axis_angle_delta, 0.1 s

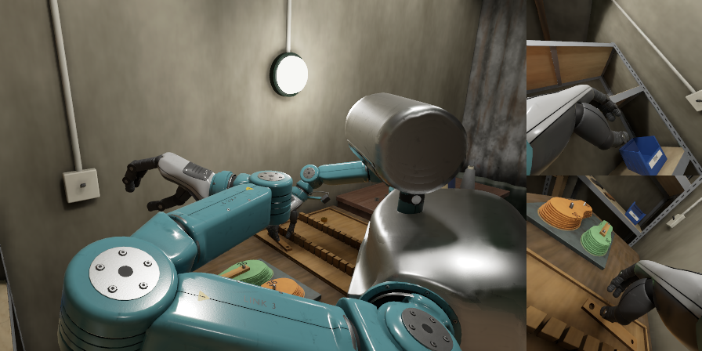R 452 -459 51, 6 8 -100, 63 77 10, 29, tips 16 25 124, 24 69 125, 7 69 125. L 506 124 393, 83 5 -55, -52 -25 -81, 31, tips 15 -24 124, 24 -70 125, 6 -70 125. Base. Camera 101 594 614, 35 -89 -30, -93 -37 0

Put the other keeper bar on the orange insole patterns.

right position: 1.0 -2.2 0.5; rotation: -0.47 0.40 -0.78 5.4; gripper: 2.9; thumb: 0.0 0.0 0.0; index: 0.0 0.1 0.0; middle: 0.0 0.0 0.0
left position: 0.0 0.0 0.0; gripper: 3.2; thumb: 0.0 0.0 0.0; index: 0.0 0.0 0.0; middle: 0.0 0.0 0.0
base: 0.0 0.0 0.0
